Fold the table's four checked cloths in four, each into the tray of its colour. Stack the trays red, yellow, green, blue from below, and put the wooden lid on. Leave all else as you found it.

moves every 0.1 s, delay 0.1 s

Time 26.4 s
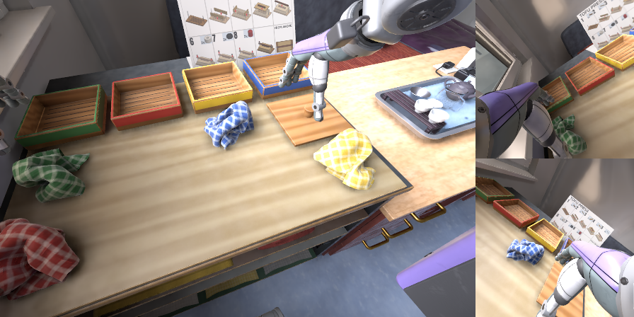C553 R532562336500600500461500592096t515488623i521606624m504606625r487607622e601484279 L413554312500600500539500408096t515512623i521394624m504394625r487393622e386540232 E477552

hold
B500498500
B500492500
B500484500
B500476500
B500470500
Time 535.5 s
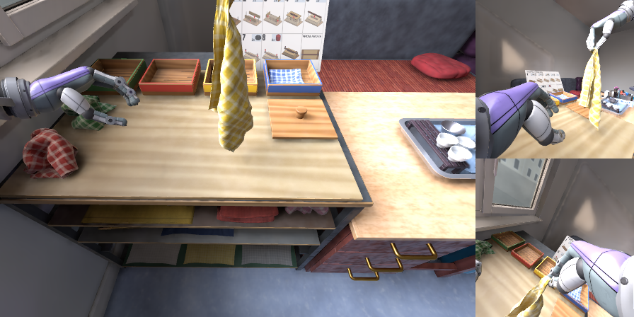C550 R499516348482597514483483597000t514541624i522549625m508550624r487547621e575509294 L445565337574567502468538413035t515478624i521428626m504427625r488428621e386564246 E500550

R500500500500489498500 L507500498496498496500
R500500501501489498500t507541476 L507501499496497495500
R500500501501488499500 L507501498496497495500
R500500501501488499500m497488494 L508501498496498495500
R500500501501489499500i496474486 L507500498496498496500
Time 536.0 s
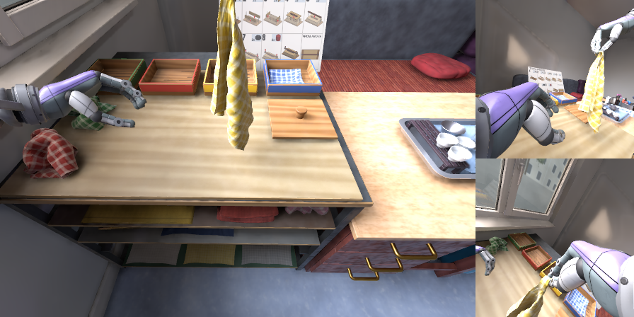C550 R499516348481598511461482590000t514542624i522549625m508550625r487547621e577512294 L449565335580560501476534409035t515478624i521428626m504427625r488428621e386565245 E500550

R500500501500489498500 L507501498496498496500
R500500500500489498500m497487493 L507501498497498495500
R500500500501488499500 L508501498497497495500
R500500500501488499500 L508501498496497495500
R500500501500489498500 L507501498496498496500
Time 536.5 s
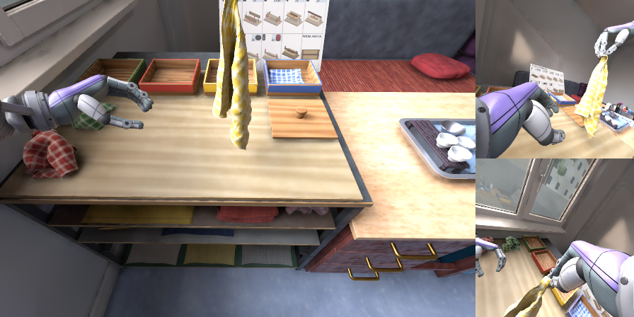C550 R499516348482598509443482580000t513542624i521548625m506550625r487547621e577514294 L453565334584553501482529406035t515478624i521428626m504427625r488428621e386566243 E500550

R499500501500489498500m499486493 L507501498496498496500
R500500501501489499500e498500501 L507501499496498495500
R501500500501489499500 L508501498496498495500
R501500500501488499500 L508501498496498495500
R499500500500488498500 L507501498496498496500
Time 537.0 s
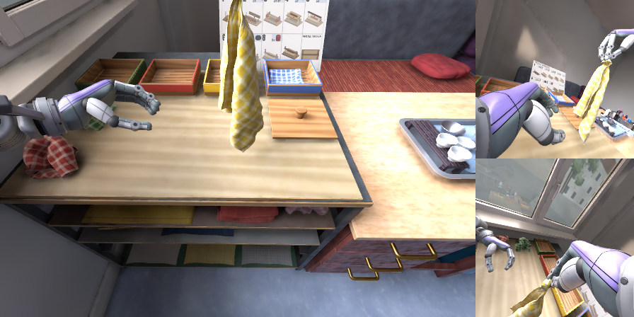C550 R500516348483598506429483569000t512542624i521547625m506551626r487547621e576515295 L457565334588547500487524404035t515478624i521428626m504427625r488428621e386567242 E500550

R499500501500489498500 L507501498496497496500
R500500501500489498500t508539476i496476486 L507501498496497495500
R500500500501489499500 L508501498496498495500
R500500501501489499500 L508501498496498495500
R500500501501489498500 L508501498496498496500
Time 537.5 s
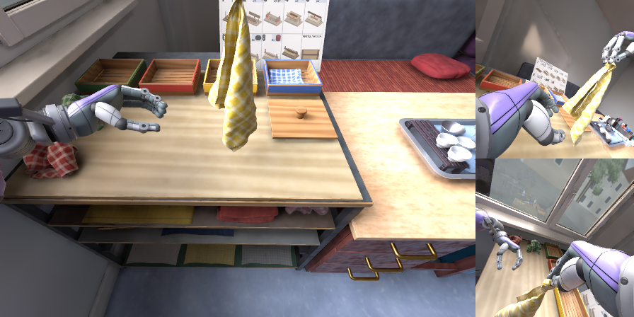C550 R499516348485599504415485551000t513544623i522547625m506552626r487547621e572515296 L461566332592539500493517402035t515478624i521428626m504427625r488428621e386568241 E500550

R500500500500488498500 L507501498496498496500
R500500500500488498500 L507501498497498496500
R500500500501489499500 L507501498496497495500
R500500501501489499500 L507501498496497495500
R500500501501489498500 L508501498496498495500
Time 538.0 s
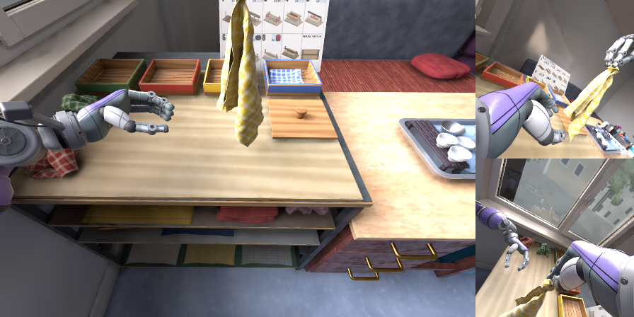C550 R500516348487599502406487532000t513545623i522547625m506552627r487547621e568514297 L465566331595531502499510401035t515478624i521428626m504427625r488428621e386568240 E500550

R499500500500488498500 L508501497496498495500
R500500500500489499500 L507501498496498496500
R500500501501489499500 L507501498496498496500e497496500
R500500501501489498500 L508501498497498496500e497496501
R499500500500491498500 L506501498497498496500
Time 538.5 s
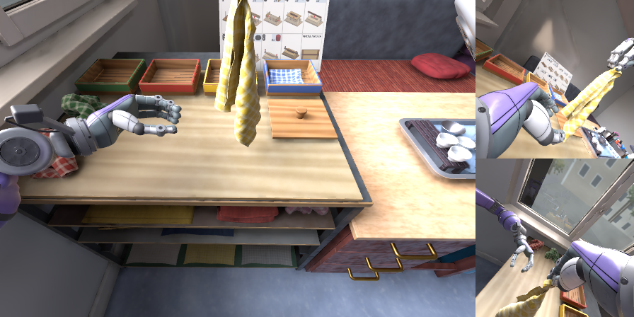C550 R499516349489599501401489512000t513545623i522547625m506552627r487547621e562512298 L469566330597524504503503400035t515478624i521428626m504427625r488428621e385567240 E500550

R499499500500493499500 L504500499498498497500
hold
Rm500483491
L500500500
hold
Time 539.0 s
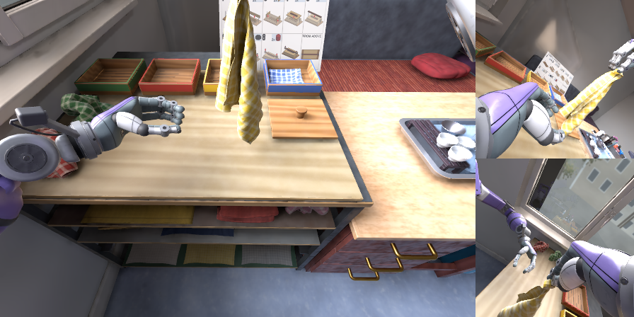C550 R499515349491600500401491504000t512545623i522547625m504552627r487547621e557510298 L471566330598521505505501400035t515478624i521428626m504427625r488428621e385566240 E500550

Rt509538476
hold
hold
hold
hold
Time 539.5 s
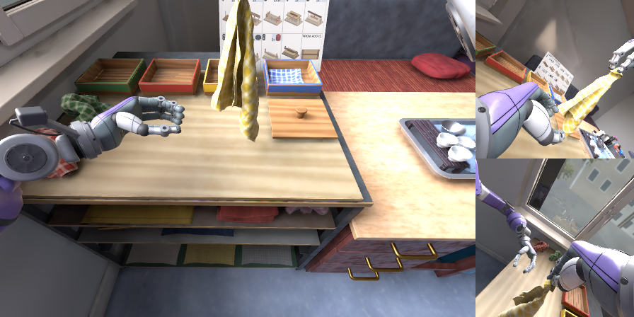C550 R499515349491600500401491504000t512545623i522547625m502552626r487547621e557510298 L471566330598521505505501400035t515478624i521428626m504427625r488428621e385566240 E500550

hold
hold
L500500499
hold
L500500500
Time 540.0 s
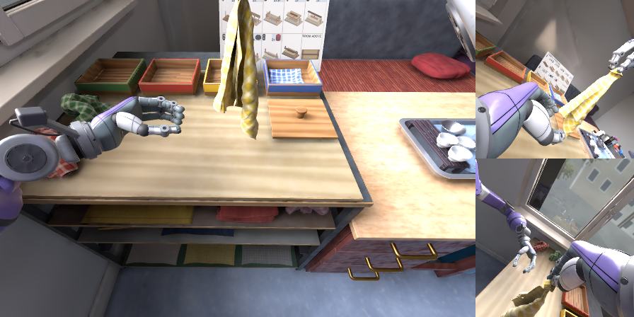C550 R499515349491600500401491504000t512545623i522547625m502552626r487547621e557510298 L471566330598521505505501400035t515478624i521428626m504427625r488428621e385566240 E500550

hold
hold
hold
hold
hold
hold
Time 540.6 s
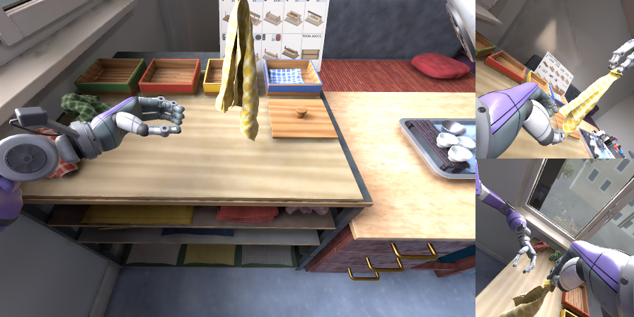C550 R499515349491600500401491504000t512545623i522547625m502552626r487547621e557510298 L471566330598521505505501400035t515478624i521428626m504427625r488428621e385566240 E500550

hold
hold
hold
hold
hold
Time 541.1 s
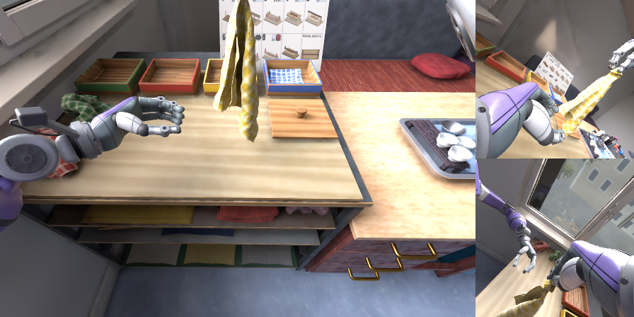C550 R499515349491600500401491504000t512545623i522547625m502552626r487547621e557510298 L471566330598521505505501400035t515478624i521428626m504427625r488428621e385566240 E500550

hold
hold
hold
hold
hold
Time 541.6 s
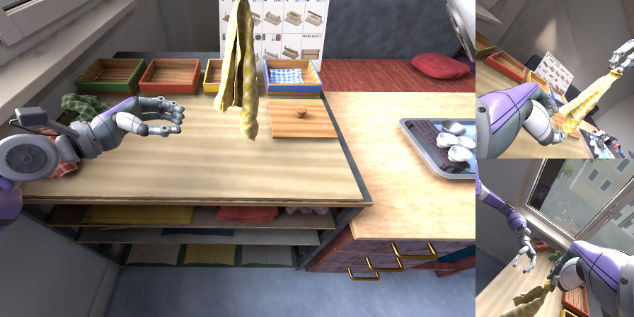C550 R499515349491600500401491504000t512545623i522547625m502552626r487547621e557510298 L471566330598521505505501400035t515478624i521428626m504427625r488428621e385566240 E500550

hold
hold
hold
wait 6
L501501502499496500500t500497500i500504500m500504500r500503500
L502500503499493500500t500495500i500506500m500505500r500505500
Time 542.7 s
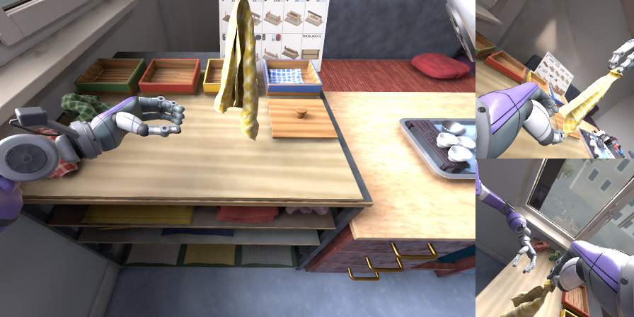C550 R499515349491600500401491504000t512545623i522547625m502552626r487547621e557510298 L471566330598521505505501400035t515478624i521428626m504427625r488428621e385566240 E500550

L505498504500491500500m500505500
L506498504500489500500t500496500i500504500m500504500r500504500
L506499505500486500500t501493499i500505499m500503499
L506499506500484500500t500499500i500501500m500502500
L507499505500483500500t500496499i500503499m500502499
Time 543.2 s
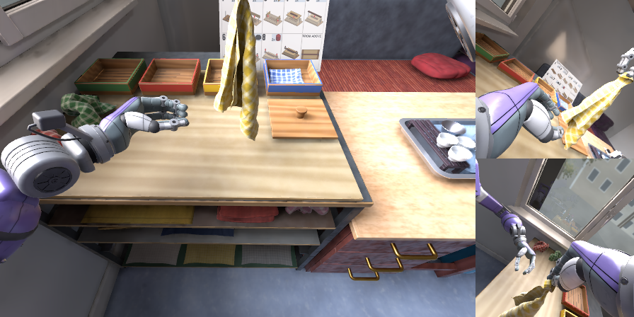C550 R499515349491600500401491504000t512545623i522547625m502552626r487547621e557510298 L473565333595521525525500403020t515470624i521436625m504434625r488434621e390574239 E500550

L507498504500482500500t500502500i500499500m500500501
L508498501500482500500
L509499499500483500500t500502501
L510499498500483500500
L510499497500483501500m500500499e551523497
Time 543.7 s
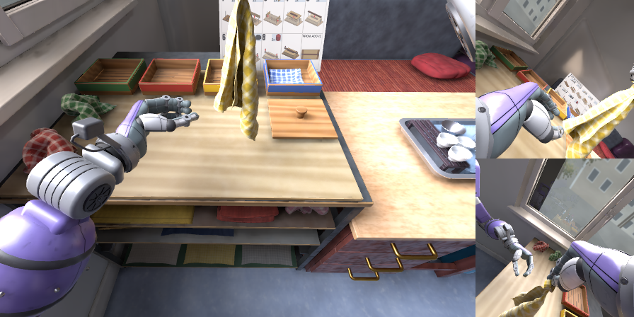C550 R499515349491600500401491504000t512545623i522547625m502552626r487547621e557510298 L477565335583521552553499415021t515472624i521435625m504434626r488434621e414596236 E500550

L511498497500483501500e550518497
L511498497500483500500e548514497
L512498496500484500500e542510499
L513499496500483501500e536506502
L514498497501483501500e533503505
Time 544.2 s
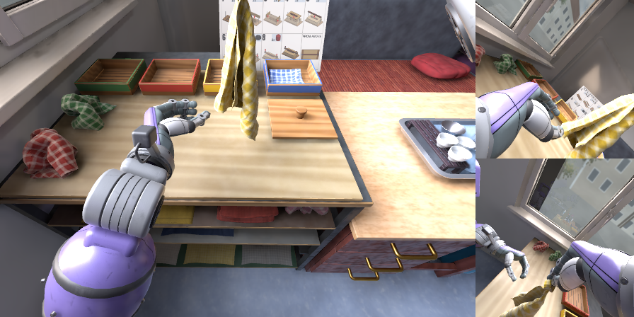C550 R499516349491600500401491504000t512545623i522547625m502552626r487547621e557510298 L482564333564521574576499435022t515472625i521435625m504435625r488434621e439605234 E500550

L515497497501483500500e531501506
L516497496501483499500e530500509
L518496495501483500500e529498512
L520496495501484500500e529496515
L522495496502484500500e529494517
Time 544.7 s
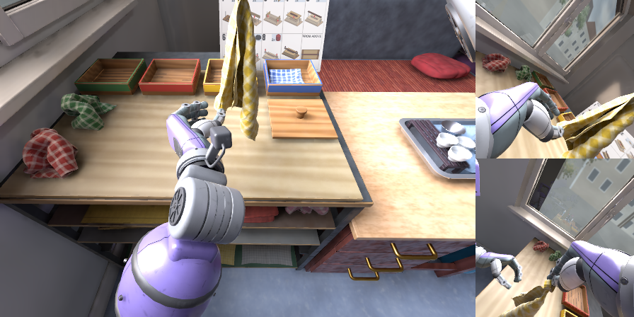C550 R499516349491600500401491504000t512545623i522547625m502552626r487547621e557510298 L489562332538520590592500461022t515472625i521435625m504435625r488434621e455606238 E500550

L520496496502485500500e525493517
L516496496501488500500e520493515
L510498497500492500500e512495510
hold
hold
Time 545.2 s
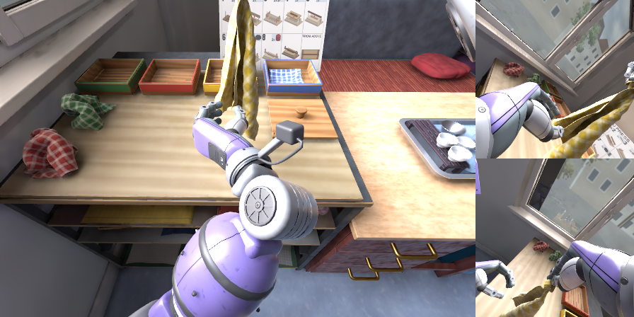C550 R499515349491600500401491504000t512545623i522547625m502552626r487547621e557510298 L496561330519518596598500480022t515472625i521435625m504435625r488434621e467602246 E500550

hold
L501500502500499500500t500496499i500504500m500504500r500505500e499499505
L503501505500498500500t500496499e499497509
L505503507500497500500t500498500i500501500m500501500r500504500e500496512
L505504508500496500500t500492498i499503499m500501499e502495513
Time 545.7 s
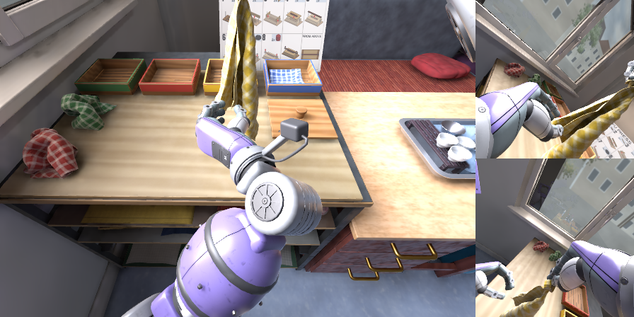C550 R499515349491600500401491504000t512545623i522547625m502552626r487547621e557510298 L497561331517518597598500482016t515469624i521438625m504437625r488437621e467602248 E500550

L504503509501497500500t500500501i500501500m500501500e501495513
L503501510500498499500t500497499i500502500m500501500e499495513
L501501510500499500500t501490496i500506498m500504499e497495513
L500501509t500499500i499500500m500499500e496495513
L500502509500500500500t500493498i500503499m500501499e494496511
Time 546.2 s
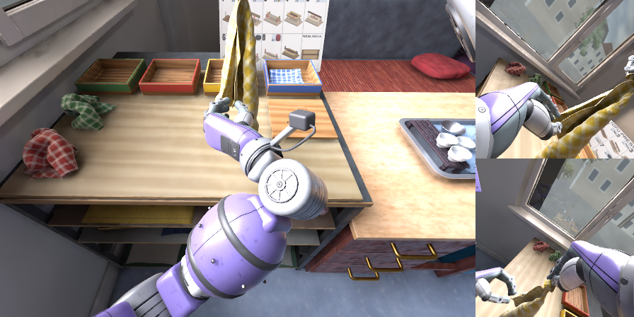C550 R499515349491600500401491504000t512545623i522547625m502552626r487547621e557510298 L498562336513517598599500487005t516461622i521443624m504440624r488439621e467599255 E500550

L500501509t501491497i500505498m500502499e495495512
L500501509t500506502i501497501m500500501e495495512
L500500508t500504502i500498501m500499501r500504500e495495512
L500500507t499512503i500494502r500500501e495495511
L500500505t499505502i500498501r500499500e495496509
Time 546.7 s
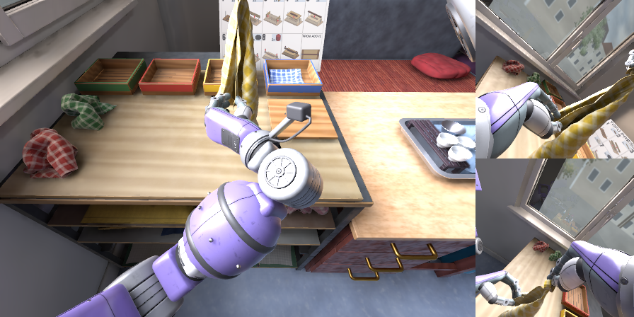C550 R499515349491600500401491504000t512545623i522547625m502552626r487547621e557510298 L499562340513517598599500487008t515463623i521441625m504439625r488440622e464597260 E500550

Lt500504501r500498500e497497506
hold
hold
hold
hold
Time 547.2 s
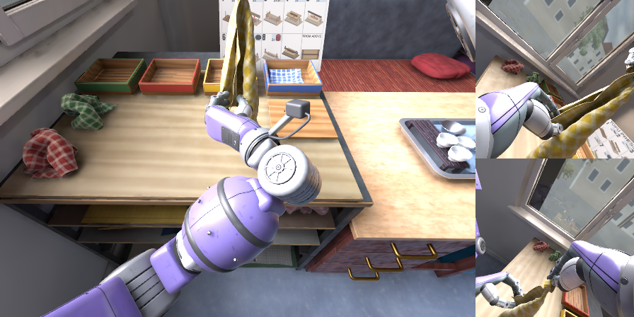C550 R499515349491600500401491504000t512545623i522547625m502552626r487547621e557510298 L499562341513517598599500487013t515468625i521439626m504439625r488439622e463596263 E500550

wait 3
Lt500495500i500504500m500503501r500504500
Lt500494500i500505500m500504501r500505500
Lt500494500i500506500m500504500r500505500
Lt500495500i500506500m500506500r500505500
Lt500495500i500506500m500506500r500505500
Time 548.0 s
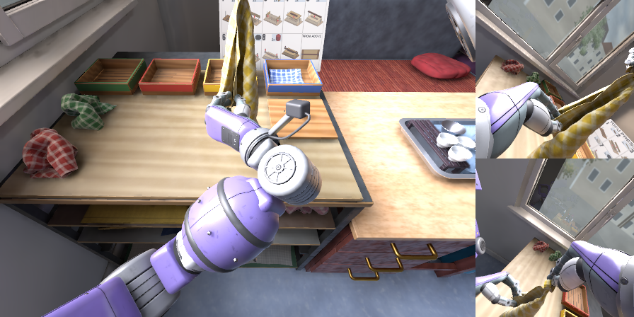C550 R499515349491600500401491504000t512545623i522547625m502552626r487547621e557510298 L499562341513517598599500487003t515462625i521444626m504443625r488444622e463596263 E500550

Lt500495500i500506499r500505500
Lt500494499i500507498m500506499r500506500
Lt500493499m500506499r500506500
Lt500493498i499505498m500501499
Lt502477491i498514495m500505497
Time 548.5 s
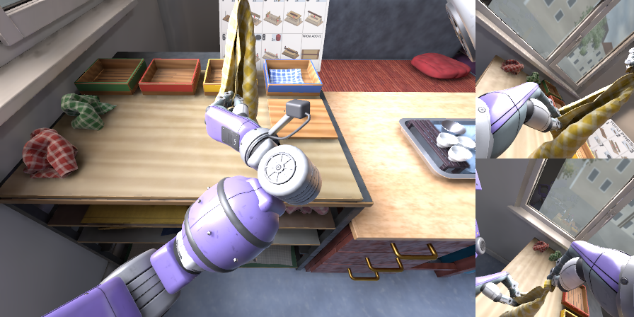C550 R499515349491600500401491504000t512545623i522547625m502552626r487547621e557510298 L499562341513517598599500487000t515460626i522448626m504450626r487451622e463596263 E500550

Lt505462480i497523489m501510494
Lt506456473i496528486m501513493
hold
hold
hold
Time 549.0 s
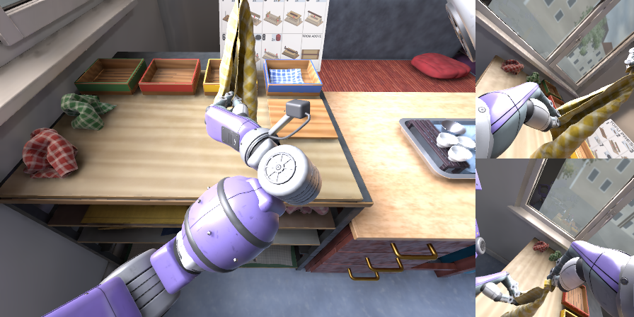C550 R499515349491600500401491504000t512545623i522547625m502552626r487547621e557510298 L499562341513517598599500487000t515456624i522450626m505450625r488453622e463596263 E500550

hold
hold
hold
hold
R502501499500503500500 L498500500498503500500
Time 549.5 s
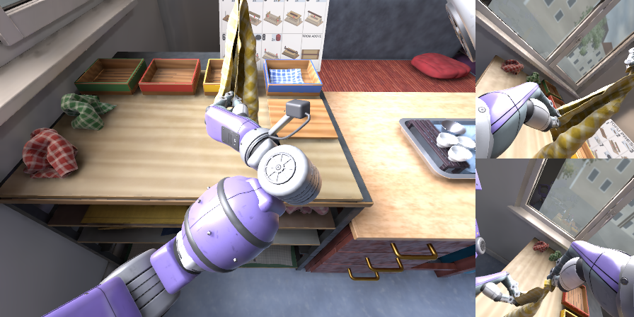C550 R499515349491600500401491504000t512545623i522547625m502552626r487547621e557510298 L499562341513517598599500487000t515456624i522450626m505450625r488453622e463596263 E500550

R504501499500506500500 L495499501497506501500
R506501499499511500500e517504499 L492498500495510502500
R508501499498514500500e521504497 L490497500494514502500
R509502499498515500500e522505496 L489496500493516502500t506459475
R509503499498515501500 L489495501493515503500t507460475
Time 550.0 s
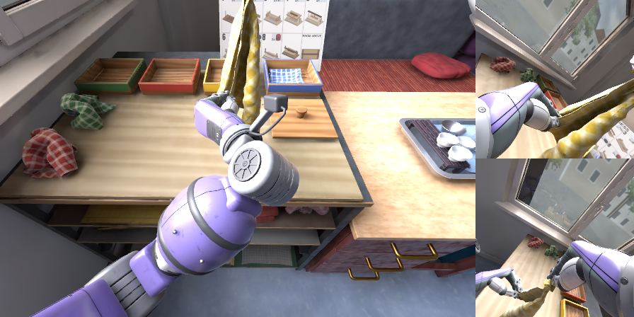C550 R502516348491600500402491520000t512545623i522547625m502552626r487547621e564511297 L496562341528525593596500471000t514455624i522449626m505450625r488453622e456597262 E500550

R509503499498516501500 L489495501493515503500e475497502
R509502498498516500500 L490494501493515503500e474494502
R509503498499515501500 L489495501493515503500e474493504
R509505499499514502500 L489495501493515504500
R510504499499514502500 L490495502493515505500
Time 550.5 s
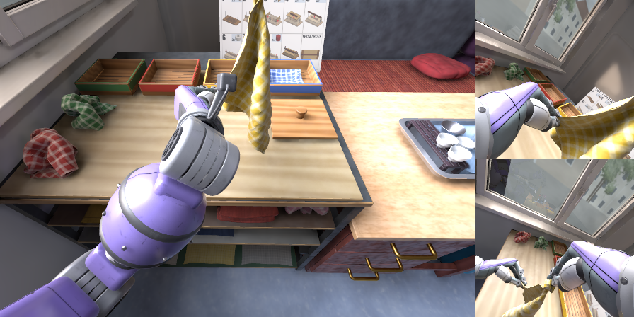C550 R506517348490599500411491544000t512545623i522547625m502552626r487547621e574514295 L492560342548537580586500449000t513454624i522450626m504450625r488453622e443596264 E500550

R511504498499514502500 L489493502493515506500
R510505498499514503500 L490493501494515507500
R510506498499514503500 L490493502494515507500
R510506498499514503500 L490492502493515506500m501513493
R510507498499513502500 L490492502493514506500e478482512
